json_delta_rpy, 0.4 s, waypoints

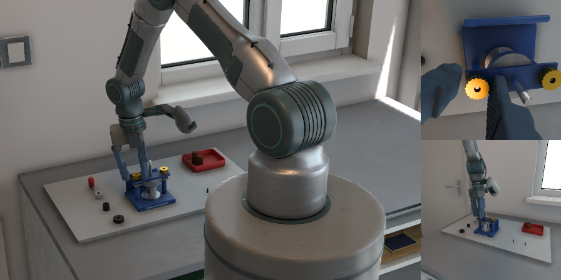R 604 67 106, -5 -13 -99, -33 -93 14, 32. Base. Camera -915 680 977, 80 -43 -43, -47 -88 1

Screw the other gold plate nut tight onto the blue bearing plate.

{"arm": {"position": {"x": 5.8, "y": 2.3, "z": 0.6}, "rotation": {"roll": -0.6, "pitch": -0.2, "yaw": 28.4}, "grip": 0.14}, "base": {"forward": 0.2, "left": 0.1, "turn_left": 0.0}}
